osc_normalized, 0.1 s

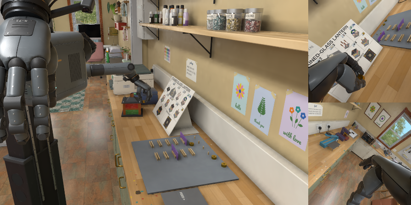R 478 -500 530, -1 0 -100, 50 -87 -1, 96, tips 17 -13 122, 29 106 123, 6 107 125, -18 107 121. L 185 641 159, 1 -1 -100, -99 -17 -1, 14, tips 17 -28 123, 24 -57 125, 6 -61 124, -14 -43 56. Base. Camera 740 -762 660, -31 89 -32, 94 33 0

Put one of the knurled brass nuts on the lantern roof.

[0.000, 0.000, 0.000, 0.000, 0.000, 0.000, -1.00, 0.000, 0.000, 0.000, 0.000, 0.000, 0.000, 0.000, 0.000, 0.000, 0.000, 0.000, 0.000, -0.101, 0.141, -0.026, -0.006, 0.009, 0.070, 1.00, 0.001, -0.013, -0.006, 0.000, 0.011, 0.000, 0.000, 0.006, 0.000, 0.000, 0.000, 0.000, 0.000, 0.000, 0.000]
